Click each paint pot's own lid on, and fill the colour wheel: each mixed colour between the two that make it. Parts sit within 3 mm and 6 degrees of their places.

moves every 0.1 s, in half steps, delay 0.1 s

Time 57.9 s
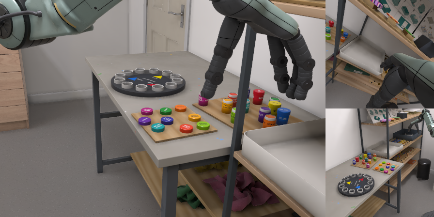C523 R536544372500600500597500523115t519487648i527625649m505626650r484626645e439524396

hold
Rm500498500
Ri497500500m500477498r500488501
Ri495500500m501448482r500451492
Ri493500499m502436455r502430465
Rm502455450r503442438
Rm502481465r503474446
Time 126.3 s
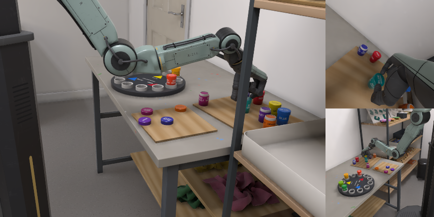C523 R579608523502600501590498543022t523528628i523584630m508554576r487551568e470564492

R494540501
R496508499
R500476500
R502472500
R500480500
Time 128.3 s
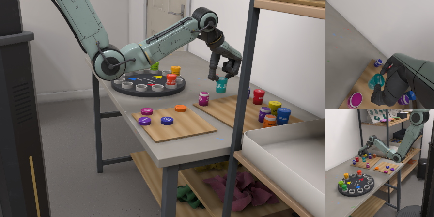C523 R555594544501600500584499554021t523528630i523582631m508554576r487551568e457570497

R415482572500488502500
R415484572501488502500
R417486571501488502500
R417488571500488500500
R416490570500488500500
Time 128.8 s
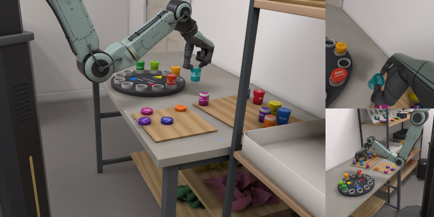C523 R531590563501600500578499563021t523528630i523582631m508554576r487551568e446573501

R417490571501488502500
R417490573501488502500
R417490571501490502500
R417492571500490502500
R417494571500488500500
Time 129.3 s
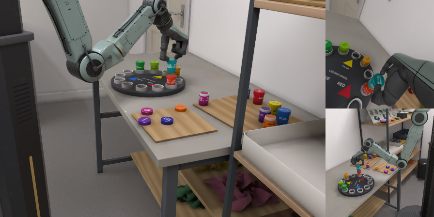C523 R505587585501600499570500571021t523528630i523582631m508554576r487551568e439574505

R417496571502488500500
R417498571501488502500
R419500571501488502500
R419504571500488502500
R417508571500488500500
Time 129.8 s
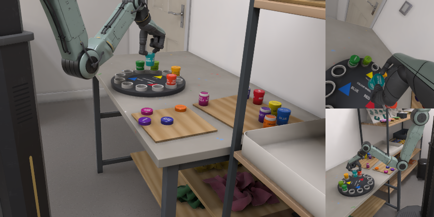C523 R482587604500600499561500579021t523528630i523582631m508554576r487551568e434573511

R418512569502490500500
R420520567502490500500
R430538562502488500500
R443552550501488502500
R467538527
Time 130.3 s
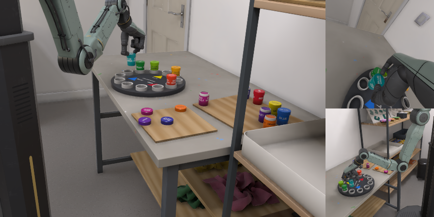C523 R463596620500600499553500585021t523528630i523582631m508554576r487551568e428572516

hold
R500500498
hold
hold
hold
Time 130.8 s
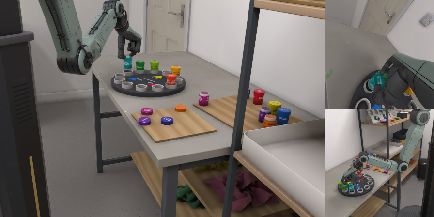C523 R462597620500600500553500585021t523528630i523582631m508554576r487551568e428573516

R502518500
R502534499
R502536499
R502528500
R500514500
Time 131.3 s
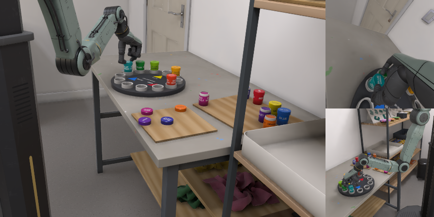C523 R463604620500600500553500585021t523528630i523582631m508554576r487551568e427573514

R500504500
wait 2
Rt500510497i501491497
Rt499500500i500499500
Rt500499500i500501500
hold
Rt501498500i500502500
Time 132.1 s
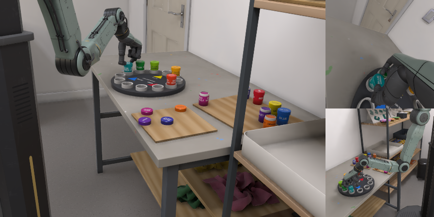C523 R463604620500600500553500585022t523527630i523583631m508554576r487551568e427573514

Rt500498500i500502500
Rt499495500i499506500m500500501r500500501
Rt499494503i499507502m500499506r500498506
Rt499497501i499506501m500498509r500499506
Rm500498509r500499507
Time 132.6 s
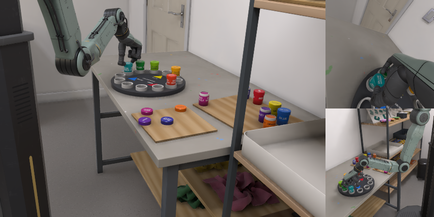C523 R463605620500600500553500585031t522521631i522590632m508553580r487550571e427573514

R506486483500502500500m500500507r500499506
R515464454500506500500i500499500r500499505
R523460427500508500500i500499500m500501503r500499503
R532476409500510500500
R534492401500510500500m500500501
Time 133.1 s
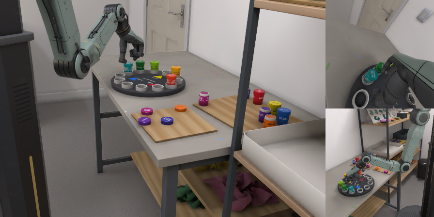C523 R467598609500600501557499582031t522521631i521591632m508553589r487549579e426576505

R534498401498510500500
R533500403498510500500
R534502401498510500500
R534502399498510500500
R534504399498510500500
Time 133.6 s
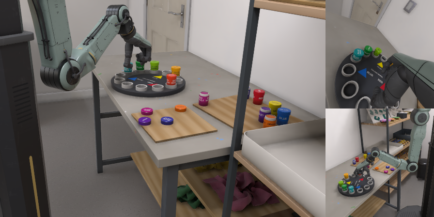C523 R477598582500600501565499576031t522521631i521591632m508553590r487548579e420578487

R534506401498510500500
R533506403498510500500
R533508403498510500500
R534510401498510500500
R533512403498510500500
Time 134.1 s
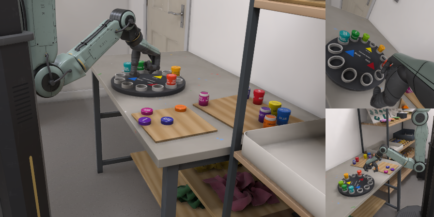C523 R486599554500600501571500570031t522521631i521591632m508553590r487548579e409578476

R533514403498512500500
R533516405498510500500
R533518405498510500500
R532518407498510500500
R532520409498510500500
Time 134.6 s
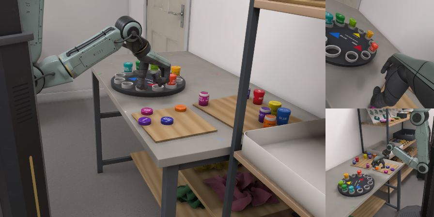C523 R496603528500600501578500563031t522521631i521591632m508553590r487548579e400577477

R532522407498510500500
R532524407498510500500
R532528407498510500500
R532534407498510500500
R527532422498508500500
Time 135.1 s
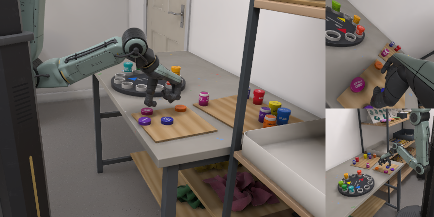C523 R506611500500600502584499555031t522521631i521591632m508553590r487548579e401577485

R514516460
R504504491496502499500
hold
hold
hold
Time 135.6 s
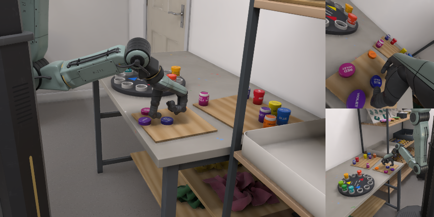C523 R508613495500600500585500553031t522521631i521591632m508553590r487548579e402577485

R500516500
R500530500
R500522500
R500506500
hold
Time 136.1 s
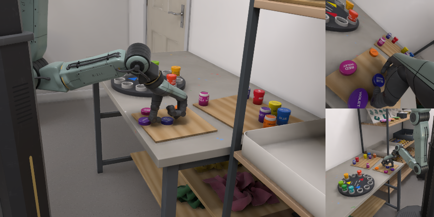C523 R508618495500600500585500553031t522521631i521591632m508553590r487548579e401577486

hold
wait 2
Rt500504498i500497498
Rt501505498i501495498
hold
Ri500496500
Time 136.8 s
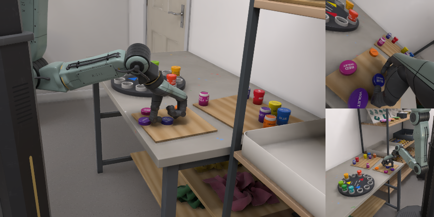C523 R508618495500600500585500553024t523526629i522586630m508553590r487548579e401577486

Rt500501500i501495500
Rt500504500
Rt500504500i501495500
Rt500503499i500497499
Rt500509497i501491496m500500497r500500498
Rt501516494i502485493m500500496r500500496
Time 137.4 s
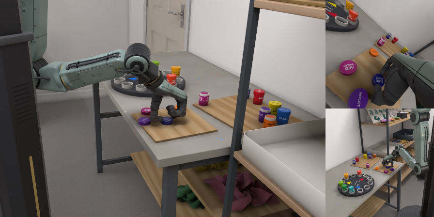C523 R508617495500600500585500553021t522527629i523582631m508553589r487548579e401577486

R517492514t501517494i503483493
R549474538t502519493i503482492m500500496r500500496
R573464556m500500496r500500497
R582466562m500500496r500500497
R581472564502498500500m500500496r500501497
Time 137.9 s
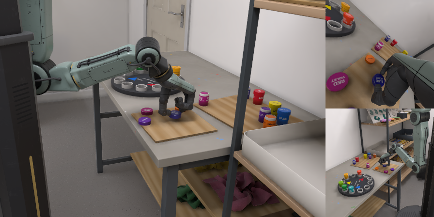C523 R519612504500600499585500553021t522528630i523582630m508553583r487548573e416578483

R581474564
R583474565m500500497r500501497
R583476565m500500497r500501497
R581478564500498498500
R582480562m500501498r500502498
